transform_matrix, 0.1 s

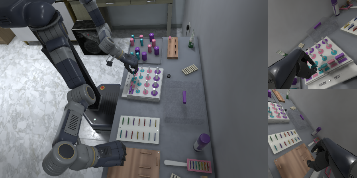R 372 -632 246, 0 0 -100, 92 40 0, 17, tips 15 24 124, 15 69 126, 6 44 74, -10 40 66, -21 39 60. L 369 -113 107, 5 -1 -100, -100 6 -5, 0, tips 16 -37 124, 16 -56 125, 7 -45 63, -10 -42 56, -22 -41 51. Base. Camera 529 -756 881, -15 55 -82, 99 9 -12
right matrix: -0.403 0.915 -0.004 0.372 0.915 0.403 0.001 -0.632 0.002 -0.003 -1.000 0.246; gripper: 0.017; thumb: 0.015 0.024 0.124; index: 0.015 0.069 0.126; middle: 0.006 0.044 0.074; ring: -0.010 0.040 0.066; little: -0.021 0.039 0.060
left matrix: -0.060 -0.997 0.045 0.369 -0.998 0.060 -0.005 -0.113 0.003 -0.046 -0.999 0.107; gripper: 0.000; thumb: 0.016 -0.037 0.124; index: 0.016 -0.056 0.125; middle: 0.007 -0.045 0.063; ring: -0.010 -0.042 0.056; little: -0.022 -0.041 0.051
base: 0.000 0.000 0.000

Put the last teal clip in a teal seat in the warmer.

right middle: 0.006 0.044 0.073
left matrix: -0.060 -0.997 0.046 0.367 -0.998 0.059 -0.006 -0.111 0.003 -0.046 -0.999 0.104; thumb: 0.018 -0.048 0.120; index: 0.018 -0.045 0.121; ring: -0.011 -0.042 0.056; little: -0.021 -0.041 0.051
